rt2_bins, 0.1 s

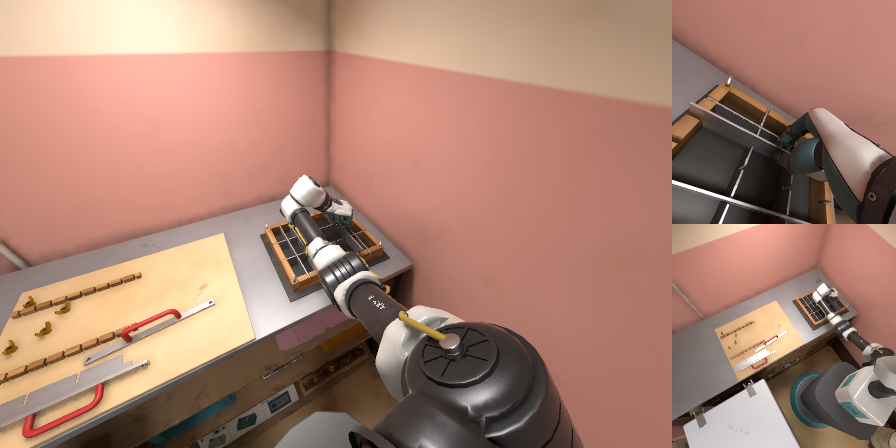R 515 -559 76, -2 -9 -100, -35 -93 9, 0, tips 15 39 124, 24 52 126, 7 54 125, -10 42 58, -22 41 52. Base. Head -45 38. Camera 68 -67 630, 53 -56 -64, -71 -70 2

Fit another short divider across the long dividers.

0 128 128 126 128 128 128 255 128 128 128 128 128 128 128 128 128 128 128 128 128 128 128 128 128 128 128 128
